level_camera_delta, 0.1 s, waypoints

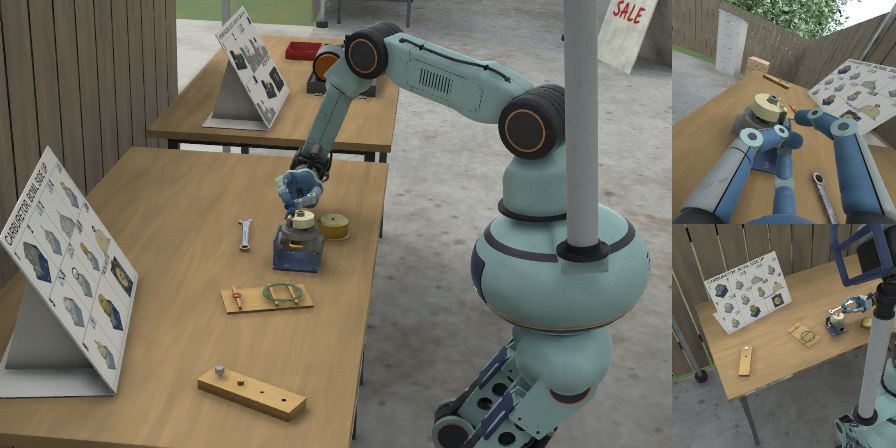R -57 754 1896, -10 0 -100, -98 17 10, 14, tips 0 14 129, 20 11 146, -7 5 147. Base. Camera 852, 1 38 92, 100 -4 0

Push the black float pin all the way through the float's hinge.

R499497496500500500499t500501498i500500500m500499499 B500500500
